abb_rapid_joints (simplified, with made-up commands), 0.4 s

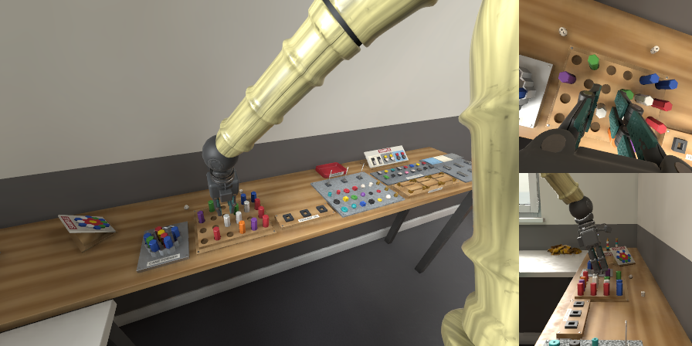R joints 153 8 34 122 -53 -32 62, 632 3 85, 29 4 -96, 14 -99 0, 26. Torso joints 461. Camera 138 -18 512, 83 -16 -53, -19 -98 0
MoveAbsJ [152.8,7.7,33.6,121.7,-53.4,-32.4,62.0], v10, fine, tool0;
g_MoveTo 26.4;
Set_torso [461.4];

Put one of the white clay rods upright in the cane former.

MoveAbsJ [152.2,6.2,32.4,122.3,-54.4,-29.9,63.2], v50, fine, tool0;
